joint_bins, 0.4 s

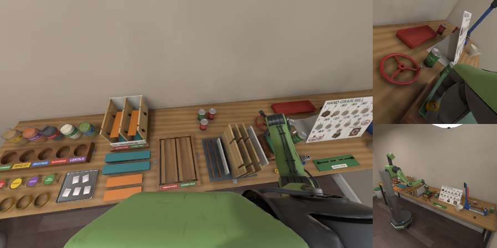R joints 10 35 81 -80 71, 473 -504 133, 0 0 -100, 28 -96 0, 9, tips 15 29 124, 15 62 125, 6 44 67, -10 41 58. Torso joints 922. Base. Head 0 58. Camera 119 0 803, 53 0 -85, 0 -100 0

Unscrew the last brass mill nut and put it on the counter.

128 129 132 124 128 0 128 128 128 128 128 128 128 128 126 128 129 127 128 128 128 128 128 128
